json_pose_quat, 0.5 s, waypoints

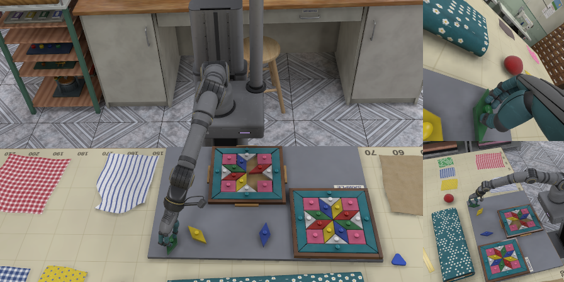R 692 -111 37, 0 0 -100, 85 -52 0, 17, tips 12 25 104, 20 54 105, 5 54 105. Base. Camera 1477 152 1270, -70 -9 -71, -6 100 -7
{"arm": {"position": [0.692, -0.111, 0.037], "rotation": [0.000, -0.873, -0.488, 0.001], "gripper": 0.017, "thumb": [0.012, 0.025, 0.104], "index": [0.020, 0.054, 0.105], "middle": [0.005, 0.054, 0.105]}, "base": [0.000, 0.000, 0.000]}

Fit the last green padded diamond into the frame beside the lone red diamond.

{"arm": {"position": [0.692, -0.111, 0.036], "gripper": 0.005, "thumb": [0.012, 0.029, 0.104], "index": [0.020, 0.046, 0.105], "middle": [0.005, 0.047, 0.105]}}
